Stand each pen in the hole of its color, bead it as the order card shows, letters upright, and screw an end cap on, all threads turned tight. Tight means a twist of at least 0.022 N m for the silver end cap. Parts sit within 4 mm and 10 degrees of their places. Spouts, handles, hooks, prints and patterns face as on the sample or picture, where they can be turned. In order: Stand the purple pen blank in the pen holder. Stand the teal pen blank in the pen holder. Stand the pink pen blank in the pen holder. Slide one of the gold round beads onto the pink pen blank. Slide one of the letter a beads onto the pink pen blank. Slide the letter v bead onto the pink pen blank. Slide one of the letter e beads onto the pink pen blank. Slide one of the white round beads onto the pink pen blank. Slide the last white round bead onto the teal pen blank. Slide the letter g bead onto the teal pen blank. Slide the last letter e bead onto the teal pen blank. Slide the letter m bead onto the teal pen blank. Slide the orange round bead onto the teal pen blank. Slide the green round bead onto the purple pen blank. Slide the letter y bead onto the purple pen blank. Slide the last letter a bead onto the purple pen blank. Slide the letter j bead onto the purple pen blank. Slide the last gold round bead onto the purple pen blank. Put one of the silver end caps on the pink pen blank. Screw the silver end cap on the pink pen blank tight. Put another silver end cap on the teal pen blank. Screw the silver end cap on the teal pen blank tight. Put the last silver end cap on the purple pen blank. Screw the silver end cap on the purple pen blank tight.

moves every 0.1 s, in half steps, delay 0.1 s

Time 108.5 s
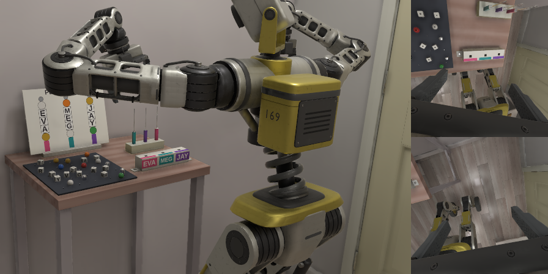C517 R560563636500600500579500561110e624540645 L453571589531594512584467544110e422547515

L521480533491506524500e513446561
L518482528491504524500e517446551
L514484523493504523500e520446542
L510486518494502521500e519454532
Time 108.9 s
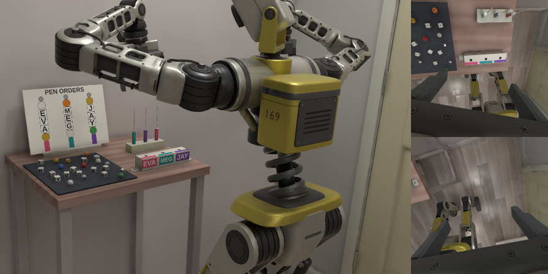C517 R560562636500600500579500561110e624540645 L457567596514599504590486542110e425535528

L506486513495502516500e517464526
L503488510496500514500e514470518
L502492508499500511500e512478511
L501496504500500506500
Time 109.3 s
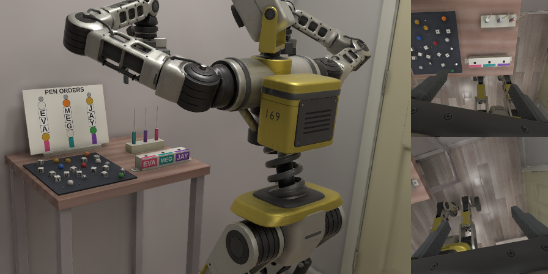C517 R560563636500600500579500561110e624540645 L459564598501600500591499541110e429526534

hold
hold
hold
L500524500500500500460
L500552500500500500460
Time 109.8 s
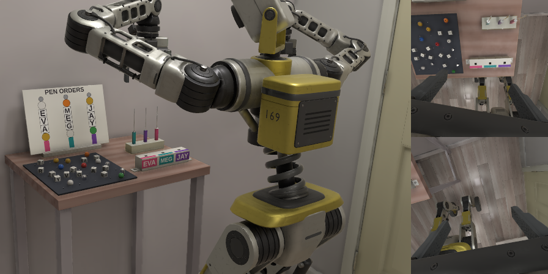C517 R560562636500600500579500561110e624540645 L459564599500600500591500541110e429525535

L500578500499500498460
L501592502500500500460
L498600501500500500470e489538499
L500598500
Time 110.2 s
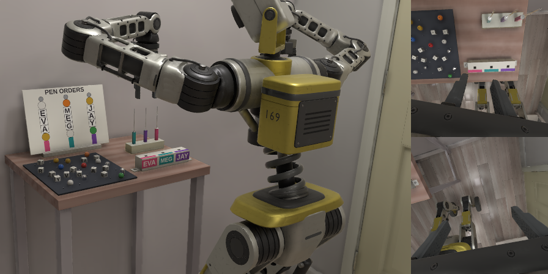C517 R560562636500600500579500561110e624540645 L459579599500600500591500541029e427532535

L500580500
L500560500
L500536500
L500520500
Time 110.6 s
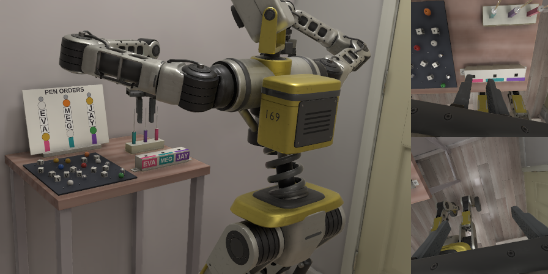C517 R560562636500600500579500561110e624540645 L459596599500600500591500541026e426539535

L500508500
L500502500
hold
hold
L499504521500494500500
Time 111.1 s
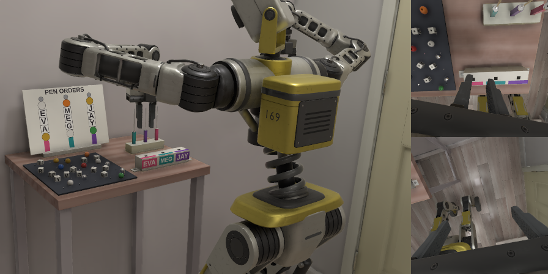C517 R560563636500600500579500561110e624540645 L459599599500600500591500541026e425540535

L498510547500488500500
L498516572500484500500
L497518587500480500500
L497520594500478500500e535508575
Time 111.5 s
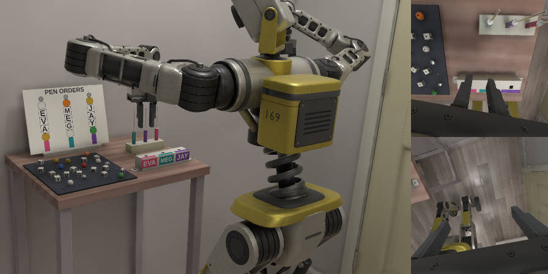C517 R560563636500600500579500561110e624540645 L458601608500600500588500548026e428541543

L498520591502478499500e541504575
L499518574503482501500e536506560
L496512554501486502500e529510543
L498506532
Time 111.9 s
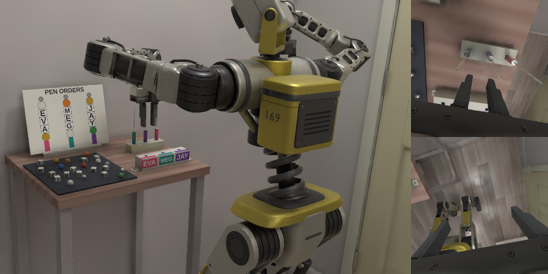C517 R560563636500600500579500561110e624540646 L458605626500600500579500561026e436543558

L499504517502496499500
hold
L499500503
hold
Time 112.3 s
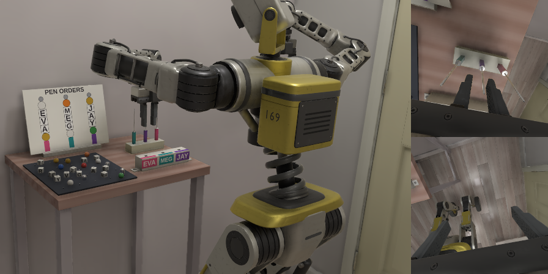C517 R560563636500600500579500561110e624540646 L457606631501600500577500564026e438544561

hold
L494512508
L487524517
L487530517
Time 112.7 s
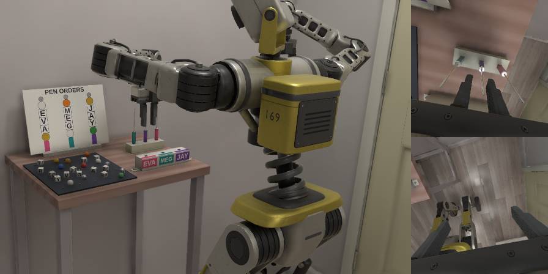C517 R560562636500600500579500561110e624540646 L457607632500600500577499564026e439545562

L489526512
L494516506
hold
hold
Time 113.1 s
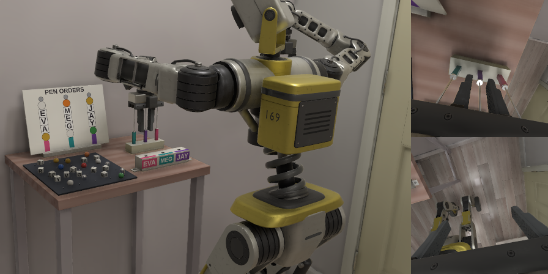C517 R560562636500600500579500561110e624540645 L455612634501600500577499564026e440548564

L500498500501500502474
hold
hold
hold
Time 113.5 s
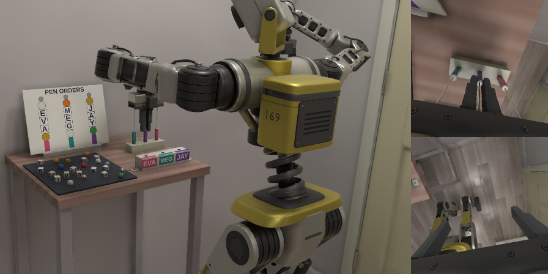C517 R560563636500600500579500561110e624540646 L455612634500600500577500564009e440548564

L500496500
L500474500
L505450496
L522442478
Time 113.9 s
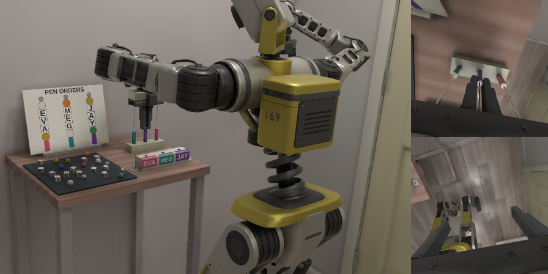C517 R560563636500600500579500561110e624540645 L455609634500600501577500564009e440547564

L543448457
L566468443e482470472
L580488436497500499500e486480477
L586500434e490486482
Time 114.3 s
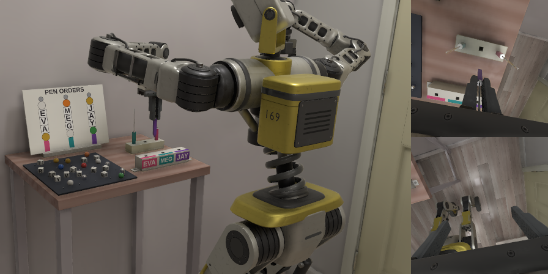C517 R560562636500600500579500561110e624540645 L465600625499600501577500564009e437541559

L582502435e494492489
L570502444e498492494
L553502455
L532504471
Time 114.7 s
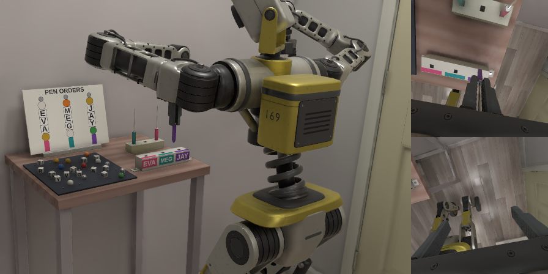C517 R560563636500600500579500561110e624540645 L482600611500600500577500564009e436538556

L518502484
L506502494
hold
hold
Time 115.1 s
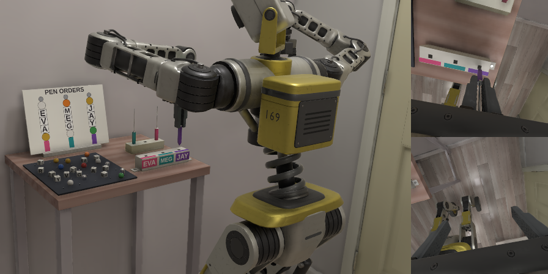C517 R560562636500600500579500561110e624540645 L485600609500600500577500564009e436538556

hold
L500512500
L503524501
L503528501
L500526500
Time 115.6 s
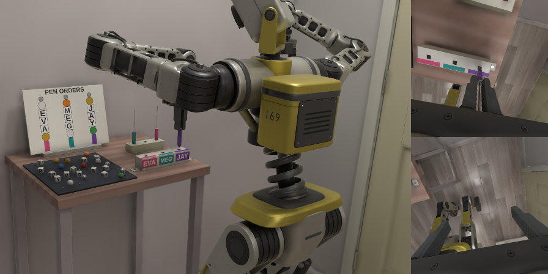C517 R560562636500600500579500561110e624540645 L485603609500600500577500564009e436539557

L500526500
L498528501
L500528500
L500526500
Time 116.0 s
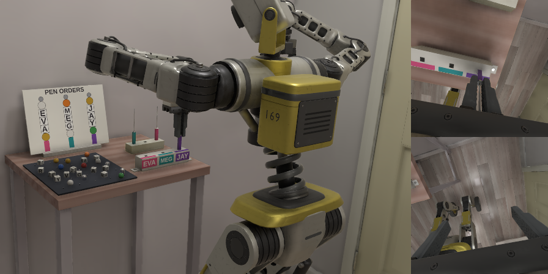C517 R560562636500600500579500561110e624540645 L485609609500600500577500564009e436542557

L499516498
hold
L500500500
hold
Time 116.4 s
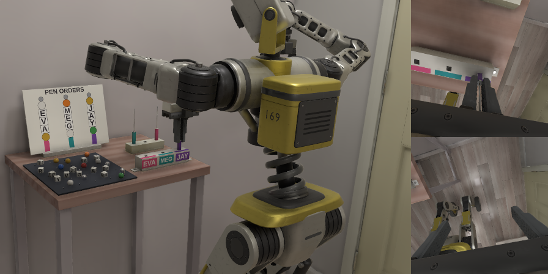C517 R560563636500600500579500561110e624540645 L485612609500600500577500564009e435545558

L500500500500500500516
hold
hold
hold
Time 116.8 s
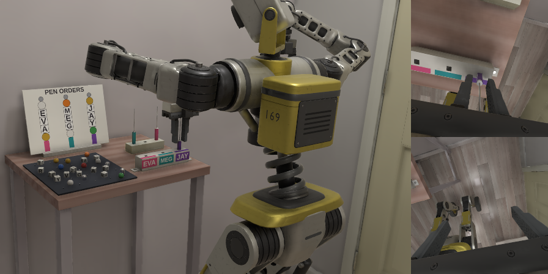C517 R560563636500600500579500561110e624540645 L485612609500600500577500564025e435545558

L497498503
L481492519
L459486534
L431484539e495490491
L409484536
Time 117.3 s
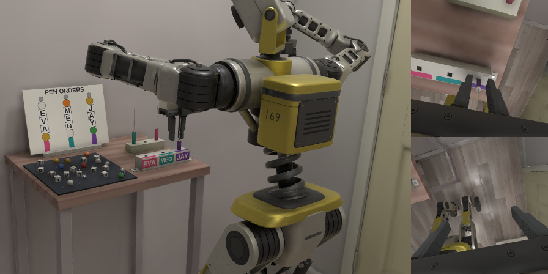C517 R560563636500600500579500561110e624540645 L479610614500600500577500564025e435544557

L397486533
L399488531
L414490526
L433492520
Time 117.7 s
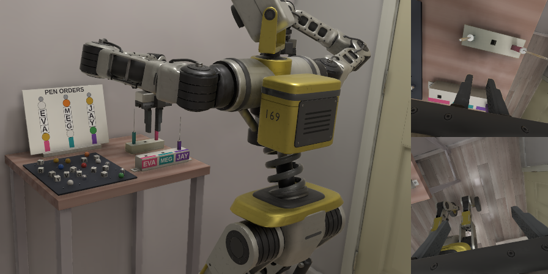C517 R560563636500600500579500561110e624540645 L460608620501600500577500564025e433544554

L458494514
L477496507
hold
L498500501
